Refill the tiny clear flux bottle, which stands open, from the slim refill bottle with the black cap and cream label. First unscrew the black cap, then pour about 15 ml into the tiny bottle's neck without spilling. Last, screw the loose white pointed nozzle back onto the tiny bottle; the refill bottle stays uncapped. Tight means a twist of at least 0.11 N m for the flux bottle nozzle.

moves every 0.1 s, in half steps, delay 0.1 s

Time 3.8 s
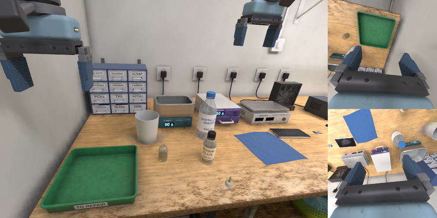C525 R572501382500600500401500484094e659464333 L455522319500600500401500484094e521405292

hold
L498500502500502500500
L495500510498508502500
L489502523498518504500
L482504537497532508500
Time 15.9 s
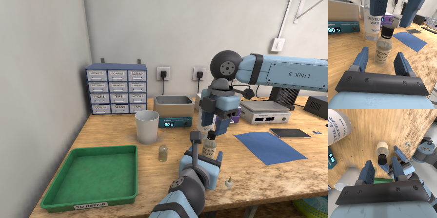C525 R542560352500600500549500413044e638511322 L540577349547507588588500453065e470563219

R500522498 L516502531
R498516500 L511502521
R498512500 L507498514
R500506500 L502500506
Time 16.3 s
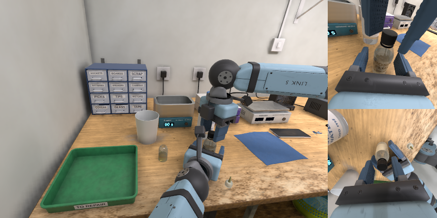C525 R542565352500600500549500413044e637514321 L543577355547507588588500453065e474563226

hold
hold
R500500500500500500495 L500500500500500500495
hold
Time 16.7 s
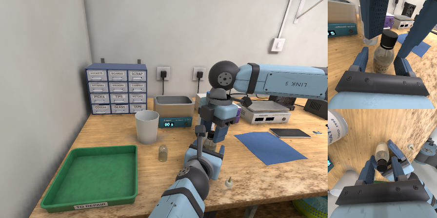C525 R542565352500600500549500413044e637514321 L543577355547507588588500453065e475563227

L500500500500500500495
R500500500500500500495
L500500500500500500495
R500500500500500500495
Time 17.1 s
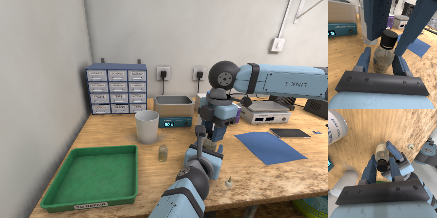C525 R542565352500600500549500413034e637514321 L543577355547507588588500453050e475563227

L500500500500500500495
R500500500500500500495
L500500500500500500495
R500500500500500500495
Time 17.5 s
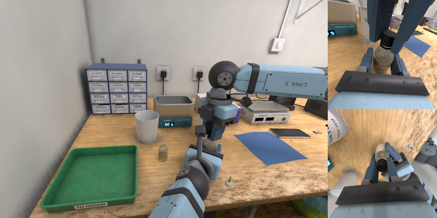C525 R542565352500600500549500413024e637514321 L544577355547507588588500453040e475563227

L500500500500500500495
hold
hold
R500500500502502500495
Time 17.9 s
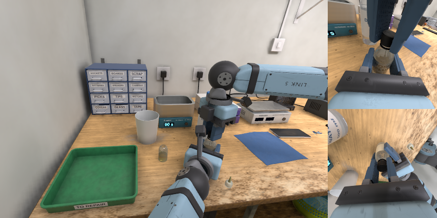C525 R542565352500600500549500413023e637514321 L544577355548507588588500452040e475563227

hold
R502500502500502500500 L498500500500498500505
hold
hold
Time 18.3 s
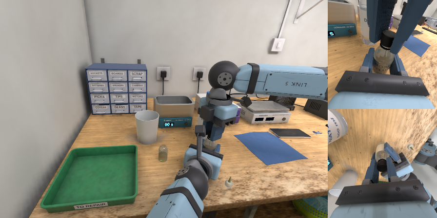C525 R542565352500600500550500413023e637514321 L544577355549507587587500451039e474562227

R502498502500458500492
R502498502502414500500
R502498502502396500500
R502498500502392498500 L500500496500502498505
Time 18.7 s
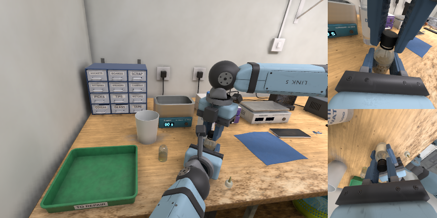C525 R542565352499600500580500440022e637512322 L544577355546507588588501453039e475563227

R502498500502392498500
R500498502500394500500 L498500498
R500498502500394500500
R500498502502394500500
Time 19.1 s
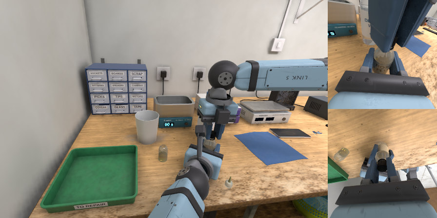C525 R542565352500600499598500518022e637506325 L544577355548507588588500452039e475563227

R500498502500394500500
R502498502500394500500
R502498502500394500500
R500498500500394500500
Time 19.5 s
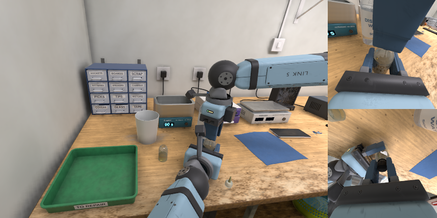C525 R542565352500600500555500584022e637501327 L543577355548507588588500452038e474563227

R500498500500394500500
R500498500500392500500
R502498502500394500500
R502498502500396500500
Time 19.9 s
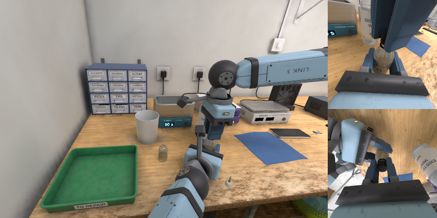C525 R542565352500600500476500597022e637497329 L543577355548507588588500452038e475563227

R500498500500396500500
R500498500500396500500
R500498500500394500500
R502498500500394498500
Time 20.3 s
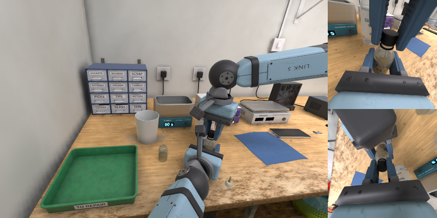C525 R542565352499600500414499550022e636493330 L543577355548507588588500452038e475563227

R502498500500396498500
R502498502500396500500
R502498502500394500500
R502498500502398498500
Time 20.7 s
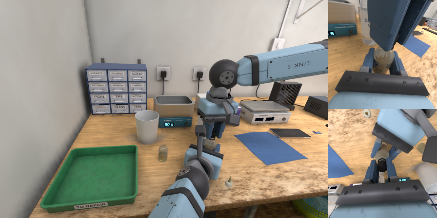C525 R542564352499600500404499472022e636490330 L544577355548507588588500452038e475563227

R500498500502418498500
R502496502500442498500
R502490502500470498500
R502486500500490500500
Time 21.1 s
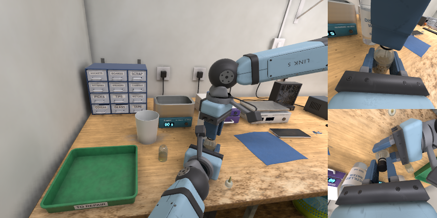C525 R542564352500600500433500425022e635488331 L544577355548507588588500452038e475563227

R500490500
hold
hold
R506490498500508500505
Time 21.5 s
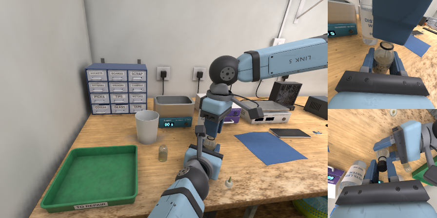C525 R542562352500600500435500424022e635487331 L543577355548507588588500452038e474563227

R510482495500520500500
R517484491500536500500
R525490486500552500500
R529494486500562500500
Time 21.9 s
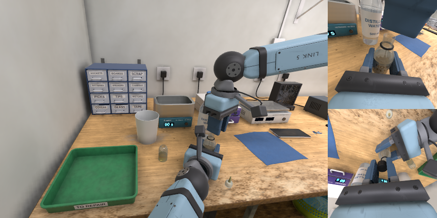C525 R545559350500600500420500440023e638486332 L543577355548507588588500452038e475563226

R531496484500566500500
R533498484500566500500
R531502484500566500500
R529508484498568500500
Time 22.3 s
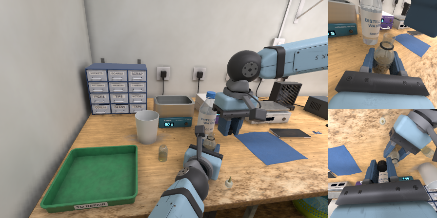C525 R552558347500600501401500486023e646486332 L543577355548507588588500452038e475563227

R531514484498568500500
R529522484500566500500
R529524484500566498500
R527526486500566498500
